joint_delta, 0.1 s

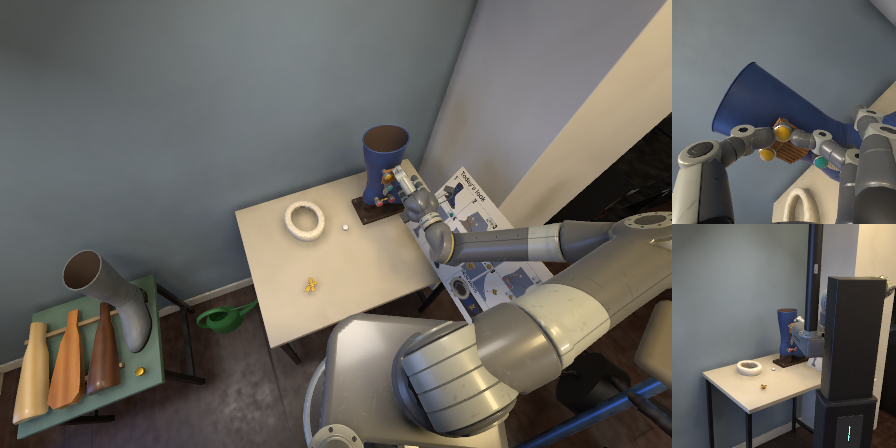R joints 61 80 39 123 -45 -71 138, 644 18 280, 90 45 2, 24 -44 -87, 18, tips 0 -23 157, 30 95 176, 0 18 158, -30 99 174. Torso joints 892. Base. Head 5 59. Camera 5 161 1006, 52 5 -86, 9 -100 0

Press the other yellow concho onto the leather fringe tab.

R502499500502499501499485t500510496i500500500m500486495r500496502 B500500500
